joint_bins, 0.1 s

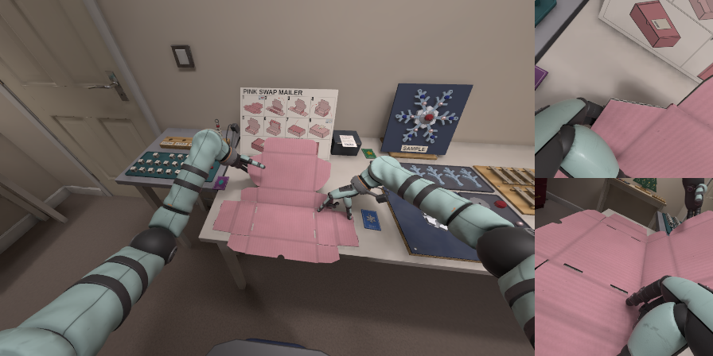R joints 68 46 -59 61 142 -86 -30, 548 -173 11, -33 8 -94, 21 98 0, 62, tips 14 -12 103, 13 89 104, 5 37 63. L joints 56 19 -5 76 81 -107 127, 642 93 112, 1 -91 -42, -52 -36 77, 62, tips 13 -2 104, 18 -77 105, 4 -76 105. Torso joints 193. Base. Camera 179 9 535, 70 8 -71, 10 -99 -2

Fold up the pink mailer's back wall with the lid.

128 128 128 128 128 128 128 191 128 128 128 128 128 128 128 128 128 127 128 128 131 130 129 116 196 128 128 128 128 128 128 128 128 128 128 128 128 128
